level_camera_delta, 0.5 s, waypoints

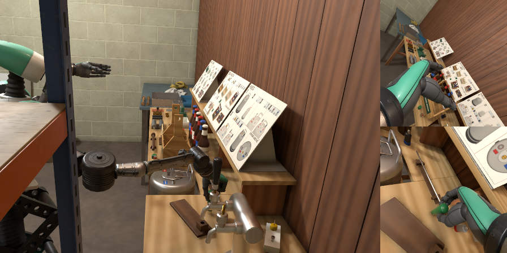R 118 611 1022, -1 100 -1, 73 1 69, 20, tips 15 28 124, 24 64 125, 6 63 125, -10 40 61, -21 39 55. L -406 217 1482, 99 8 -8, -7 -2 -100, 96, tips 15 12 123, 21 -106 124, 4 -106 125, -13 -107 122, -28 -104 102. Base. Camera 1494, 2 31 95, 100 -6 0

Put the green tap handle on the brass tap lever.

R494456495501500499486t501509498i499494498m500496499r500501496l500501497 L500500500 B500500500
